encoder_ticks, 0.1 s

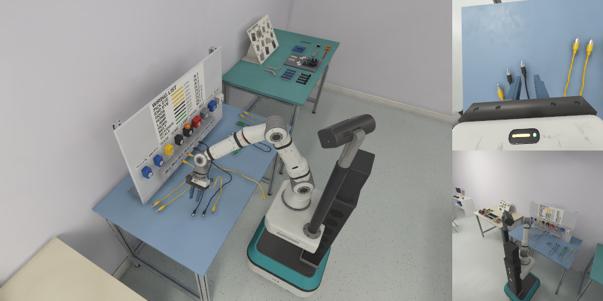R joints -28 22 104 36 46 -86, 503 345 90, -1 47 -88, 100 1 0, 27. Torso joints 349. Base. Camera -20 948 1254, 34 -60 -72, -87 -49 0
1726,2298,3236,2455,2567,1067,27,349,0,0,2048

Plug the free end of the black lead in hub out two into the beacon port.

1692,2336,3221,2477,2569,1008,27,349,0,0,2048
